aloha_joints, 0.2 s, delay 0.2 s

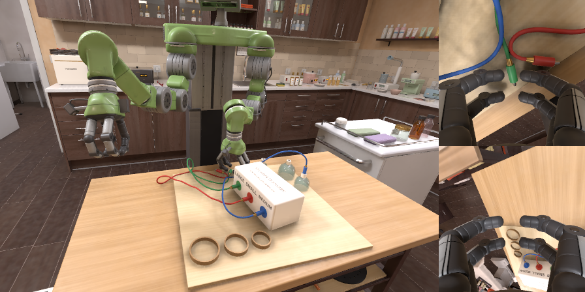R joints 31 37 54 39 139 141 -65, 634 -464 225, 40 2 -92, -89 24 -38, 21, tips 19 -18 130, 18 18 130, -18 18 131, -18 -18 131. L joints -37 -10 81 38 57 -146 139, 429 -58 14, -4 4 -100, -72 -69 0, 20, tips 18 18 131, 18 -18 130, -18 -18 131, -18 18 131. Torso joints 662. Base. Camera 1151 -380 479, -86 31 -41, 32 95 5
[-0.640, -0.170, 1.412, 0.655, 1.003, -2.542, 2.419, 0.16, 0.018, 0.018, 0.131, 0.018, -0.018, 0.130, -0.018, -0.018, 0.131, -0.018, 0.018, 0.131, 0.539, 0.638, 0.947, 0.679, 2.430, 2.454, -1.131, 0.16, 0.019, -0.018, 0.130, 0.018, 0.018, 0.130, -0.018, 0.018, 0.131, -0.018, -0.018, 0.131, 0.662, 0.000, 0.000, 0.000]

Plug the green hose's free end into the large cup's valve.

[-0.640, -0.172, 1.396, 0.667, 0.990, -2.524, 2.405, 0.16, 0.018, 0.018, 0.131, 0.018, -0.019, 0.130, -0.018, -0.018, 0.131, -0.018, 0.018, 0.131, 0.539, 0.639, 0.946, 0.678, 2.431, 2.453, -1.130, 0.17, 0.018, -0.019, 0.131, 0.018, 0.019, 0.130, -0.018, 0.018, 0.131, -0.018, -0.018, 0.131, 0.662, 0.000, 0.000, 0.000]
